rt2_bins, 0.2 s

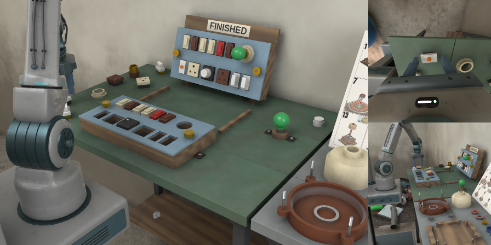R 354 353 38, 0 0 -100, 99 12 0, 59. Camera -324 -735 565, 67 58 -47, 64 -77 -4

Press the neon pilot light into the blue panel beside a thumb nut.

0 128 128 124 128 128 128 119
